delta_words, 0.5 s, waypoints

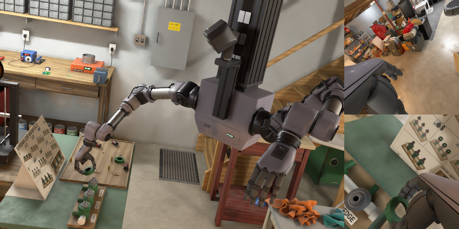R -277 1048 1759, 44 90 4, -88 44 -18, 50, tips 15 14 124, 23 80 126, 5 80 125, -12 43 56, -28 40 51. L 322 513 880, 0 100 0, 63 0 78, 96, tips 15 12 123, 26 -105 124, 5 -106 125, -16 -106 122, -40 -102 103. Base. Camera 1148, 6 36 93, 99 -16 0

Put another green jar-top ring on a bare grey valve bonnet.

R right 6 up 40 near 94 tipnear 11 ccw 39 tipleft 7 close 14t502522496i499489499m500489498r500500500l500499501 L tipaway 0 B500500500
